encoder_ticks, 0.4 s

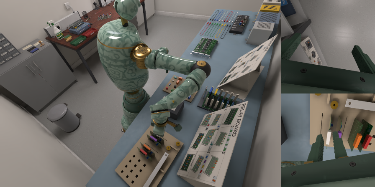R joints 99 50 91 117 56 106 -157, -31 -592 989, 0 0 -100, -69 -72 0, 21. L joints 14 -3 -22 91 43 -123 65, 398 105 706, 0 0 -100, 0 100 0, 110. Torso joints 325. Base. Camera -166 -869 1697, 16 62 -77, 89 -42 -15
3180,2622,3080,3380,2688,3254,258,21,2211,2017,1794,3088,2532,654,2786,110,325,0,0,2048

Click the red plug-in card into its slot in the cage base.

3150,2822,3121,3237,2718,3230,392,21,2212,2017,1794,3087,2532,654,2786,110,325,0,0,2048
